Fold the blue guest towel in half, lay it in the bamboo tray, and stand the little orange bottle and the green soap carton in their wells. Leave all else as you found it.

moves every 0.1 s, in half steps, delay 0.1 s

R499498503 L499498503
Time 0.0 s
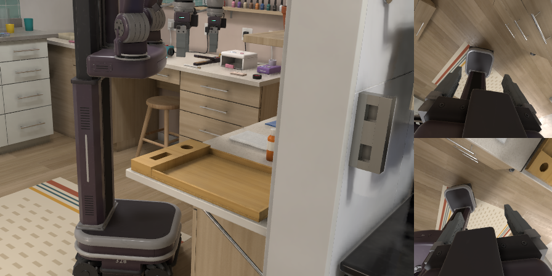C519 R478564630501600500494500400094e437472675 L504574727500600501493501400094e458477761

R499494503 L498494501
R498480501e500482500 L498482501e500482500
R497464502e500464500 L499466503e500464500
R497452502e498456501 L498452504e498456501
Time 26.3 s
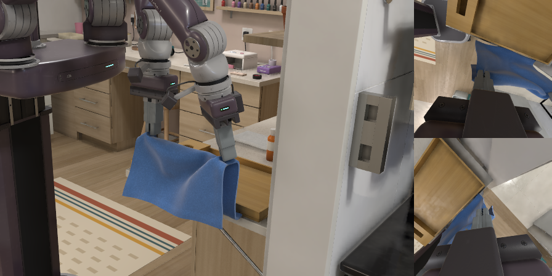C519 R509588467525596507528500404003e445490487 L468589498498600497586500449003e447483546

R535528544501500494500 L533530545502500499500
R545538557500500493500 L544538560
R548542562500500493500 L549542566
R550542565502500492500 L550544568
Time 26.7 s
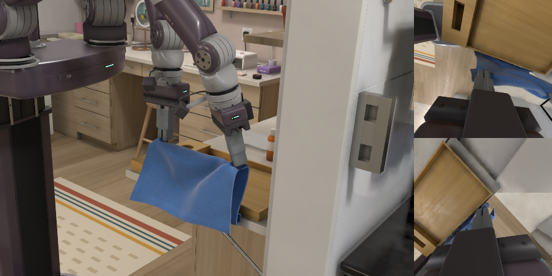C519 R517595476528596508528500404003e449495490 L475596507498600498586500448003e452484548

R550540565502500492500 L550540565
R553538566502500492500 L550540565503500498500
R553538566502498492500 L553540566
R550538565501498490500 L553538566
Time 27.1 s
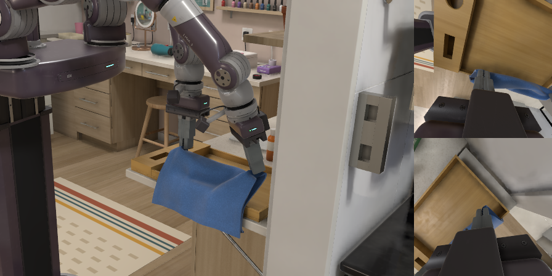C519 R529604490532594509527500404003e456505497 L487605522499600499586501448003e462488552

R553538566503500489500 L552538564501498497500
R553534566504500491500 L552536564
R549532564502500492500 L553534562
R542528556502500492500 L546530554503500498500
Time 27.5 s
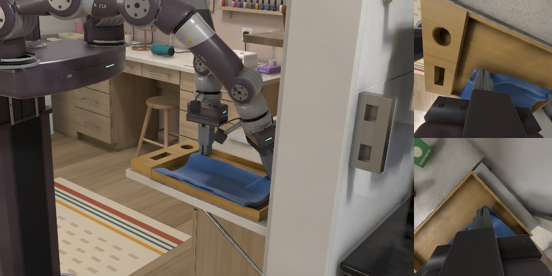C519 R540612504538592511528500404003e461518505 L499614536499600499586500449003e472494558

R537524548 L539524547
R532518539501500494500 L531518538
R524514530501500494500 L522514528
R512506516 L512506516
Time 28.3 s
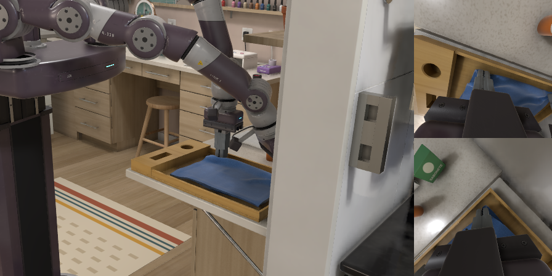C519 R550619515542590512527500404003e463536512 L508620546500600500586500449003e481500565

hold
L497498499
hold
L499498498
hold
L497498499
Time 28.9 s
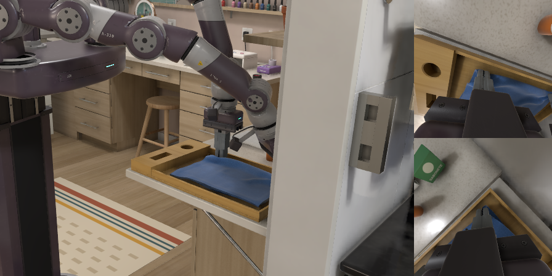C519 R550619515541590512527500404003e463537512 L508620546500600500586500449003e481500565

hold
R497498499500500500515 L497498502499500498515
R496498498 L495498503
R499498494499500498515 L492498503500500500515
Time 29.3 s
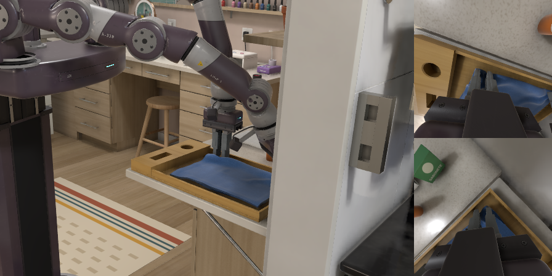C519 R550619514541590512527500404018e463537512 L508620546500600500586500448018e480500565

R499496491 L490498504
R494478490 L491480501
R486442492 L494448494
R464426492501500502500 L500434496502504499503
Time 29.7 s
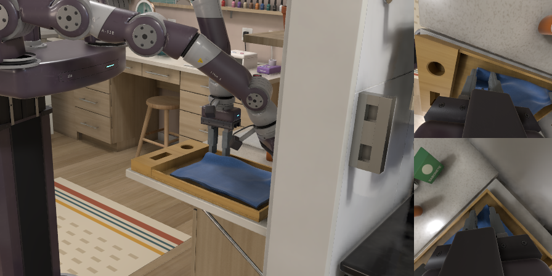C519 R549616513542590512527500404030e463534511 L507617547500600500586500448030e479498565

R440430483502502503500 L504438507504512495500
R423446475501508506500 L510452515506520491505
R417462469500516512500 L511468517508526490500
R413470467501520516500 L511478517510528489505
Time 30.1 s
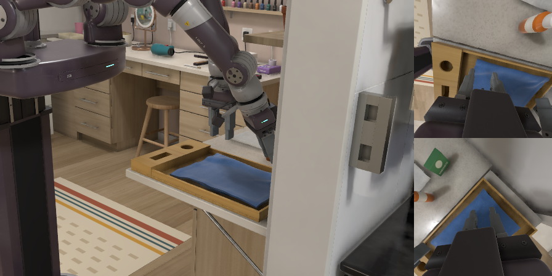C519 R536602508541591510523501403030e460509509 L508605548505600503579498439038e475488567

R408470466501520516500 L511478517510530489500
R401468463501518516500 L510476520509530487504
R400466461500518514500 L509476522509530487500
R400466464501518513500 L511478521510530486505
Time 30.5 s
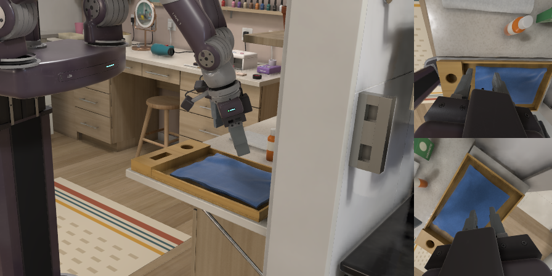C519 R517596500532594506508503400030e452492506 L511600552515599507563496422047e472484569

R400468464502516515500 L513480520510532486500
R401468463501516516500 L516480518510530489505
R403468462500518514500 L518482517510530489500
R403468462500518514500 L518486514509530487505
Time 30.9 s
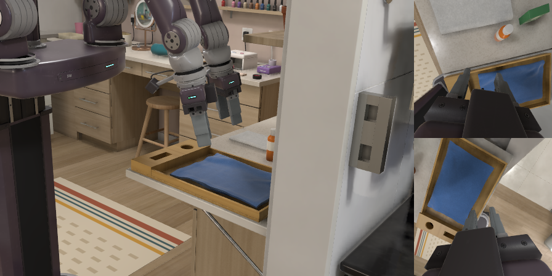C519 R495589492524597503495504400030e441479502 L515596556525596509542497409057e470481572

R401468463500518514500 L518488510509530487500
R400466464501518513500 L529490508509518485500
R400468464501518513500 L542494507510496482500
R401468463500516514500 L554500499511482479500
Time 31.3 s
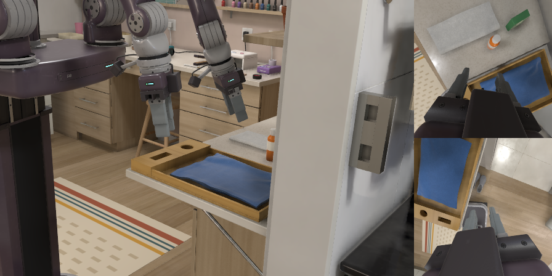C519 R474581484516599501481504402030e429469499 L521594559537593510526500404062e468481574

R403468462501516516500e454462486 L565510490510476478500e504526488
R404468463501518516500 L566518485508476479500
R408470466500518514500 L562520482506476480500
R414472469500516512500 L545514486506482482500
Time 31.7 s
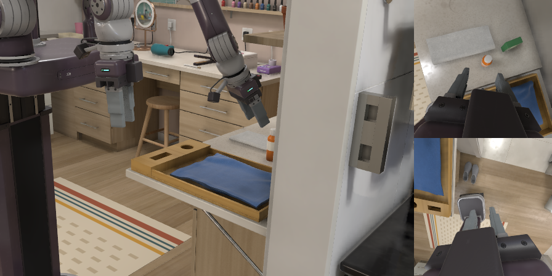C519 R453575476507600500468502405030e418461497 L535597556547585523542501409062e472491569

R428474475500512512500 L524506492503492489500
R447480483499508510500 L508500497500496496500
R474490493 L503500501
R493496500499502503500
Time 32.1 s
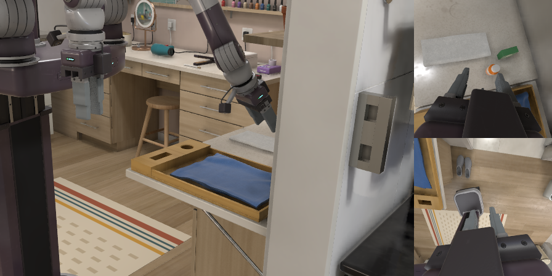C519 R439570471501600500461501408030e408457497 L540599554551582528548500412062e474498565

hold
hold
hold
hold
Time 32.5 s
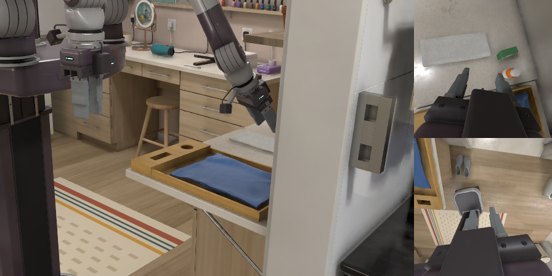C519 R439570470500600500460500408030e408456497 L540599554551582528548500412062e474498565

L498498501
L502498496502502499500
L512500474501510497500
L523502450501518497500
L530502442501522497500
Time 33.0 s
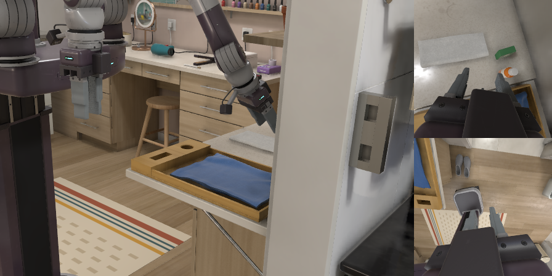C519 R439570471500600500460500408030e408456497 L541599552552581527545500411062e474500564

L528502443501522497500
L523500450501518497500
L520500460500514496500
L513500475498510497500
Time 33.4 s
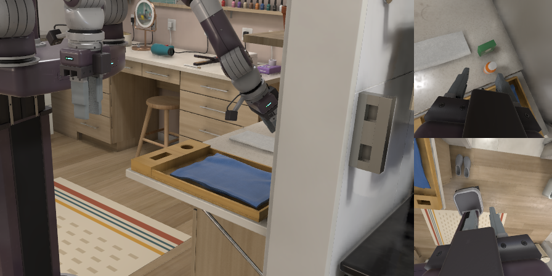C519 R439570470500600500460500408030e408456497 L547600539557580520532501405062e476505560

L504498491499506498500
L501498497
L500498500
hold
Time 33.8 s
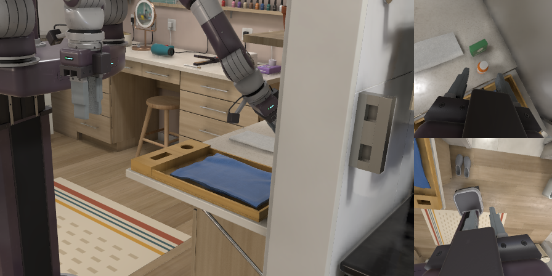C519 R439570470500600500460500408030e408456497 L549600536559579517527500404062e476507559

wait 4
L499498503
hold
hold
L498498504
hold
L502502503
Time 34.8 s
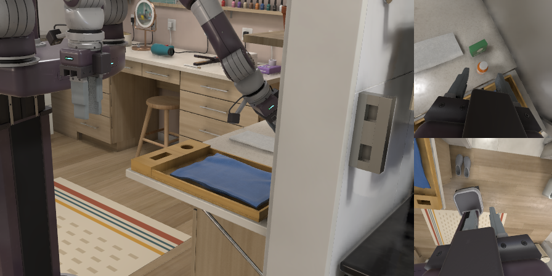C519 R439570470500600500460500408030e408456497 L549600536559579516527500404062e476507559

L513522506
L525544510
Re500500500 L531552509e528552499
L530548510
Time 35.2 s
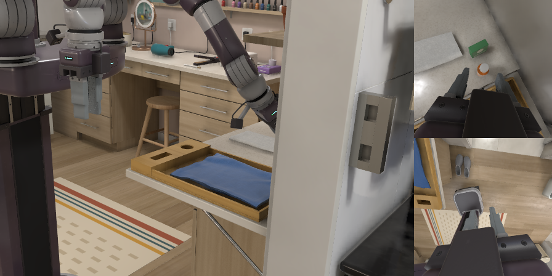C519 R439570470500600500460500408030e408456497 L552605537559579517527500404062e478512559

L524538508
L518526506
L508514505
hold
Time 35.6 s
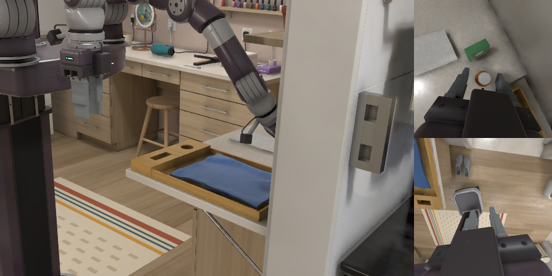C519 R439570470500600500460500408030e408456497 L558615538558579517527500404062e483521559

hold
L499498503500500500460
L499498503500500500460
L498498501500500500460
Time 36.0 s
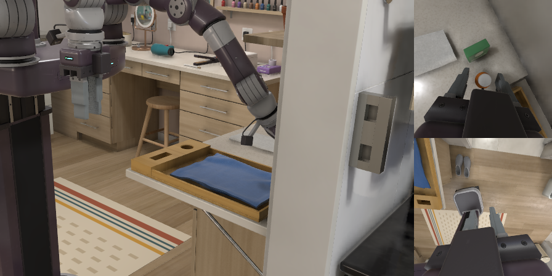C519 R439570470500600500460500408030e408457497 L559615538559579517527500404062e483522559

L498498501
hold
hold
L498498501500500500482
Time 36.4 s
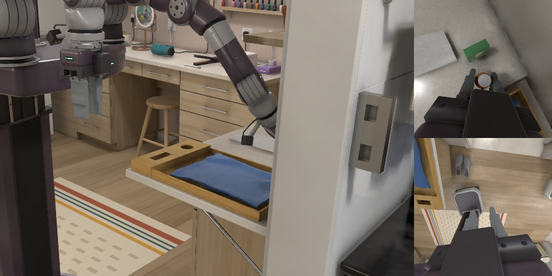C519 R439570470500600500460500408030e408457497 L559615538559579517527500404031e483522559

hold
hold
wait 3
L490474504
L478452502500498500500
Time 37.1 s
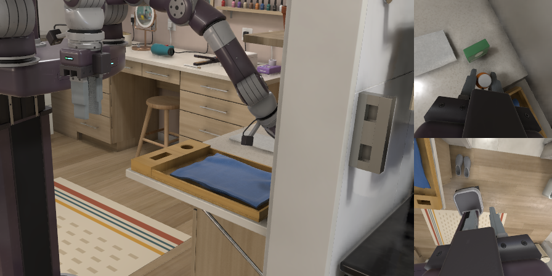C519 R439570470500600500460500408030e408457497 L558615538558579517527500404031e483522559

L453440504500490500500
L429442507500480500500
L412448517500476500500
L403460530499474503500
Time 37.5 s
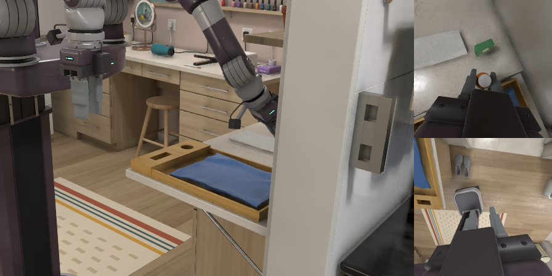C519 R439570471500600500460500408030e408456497 L547603539558579521536499407031e477509558

L401468538500472504500
L401472541500472504500
L399480542501474502500
L398486540501474502500
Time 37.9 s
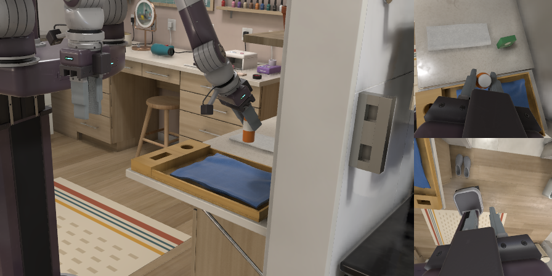C519 R439570470500600500460500408030e408457497 L526596547551580531553499415031e467495559

L397494539501474502500
L397504536501476502500
L402510535503476501500
Re498500501 L409514531503476501500e471496483
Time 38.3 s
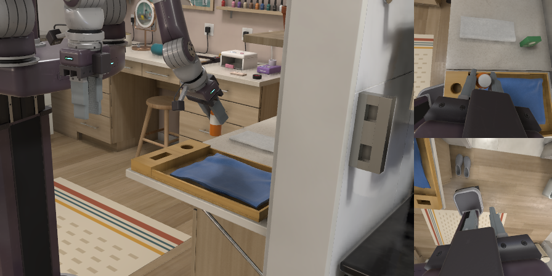C519 R439570470500600500460500408030e408457497 L503596555545580540567499426031e457489559

L423520527501482502500
L440522521500490500500
L462516514500494500500
L481506507
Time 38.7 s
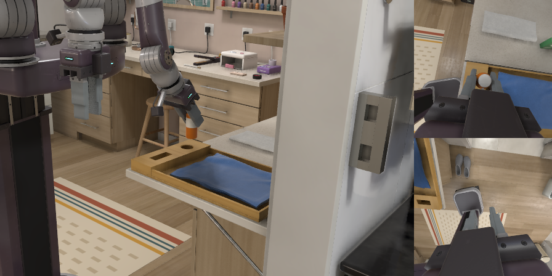C519 R439570470500600500460500408030e408457497 L489600560541579545575499434031e451490556

L492502503
hold
hold
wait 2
L498502504
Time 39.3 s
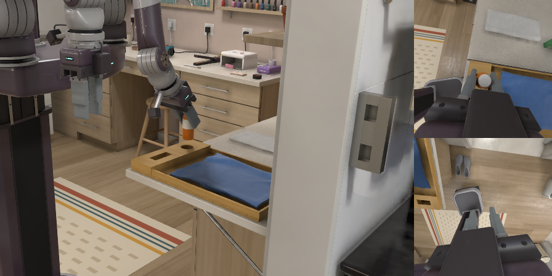C519 R439570470500600500460500408030e408457497 L487601560540579546575500434031e450490556

L498506504
L498508504
L496508505
L496510505
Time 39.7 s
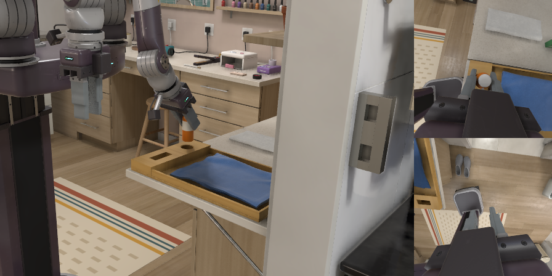C519 R439570470500600500460500408030e408457497 L487602560540579546575500434031e450491556

L498510504
L499508506
L499508506
L498508504499500498500
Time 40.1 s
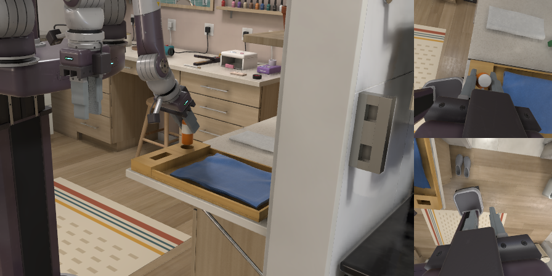C519 R439570470500600500460500408030e408457497 L487605561540579546575500434031e451493555

L498510504
L498510504
L498510501
L498510501
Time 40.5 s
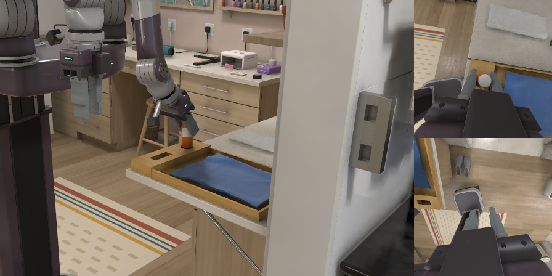C519 R439570470500600500460500408030e408457497 L487607561541579546575499434031e451495554

L498508501
L498508501
L498510501
L499510503
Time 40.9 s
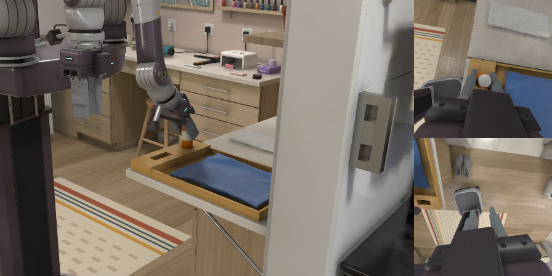C519 R439570470500600500460500408030e408457497 L487610561541579546575499434031e451497554

L499508503
L498508501
L498510501
L498510501
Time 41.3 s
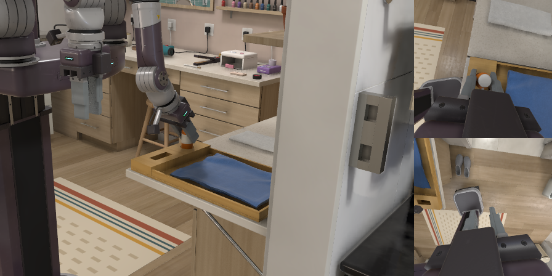C519 R439570470500600500460500408030e408457497 L487612561541579546575499434031e452500553

L498510501
L499508503
L499498503
hold
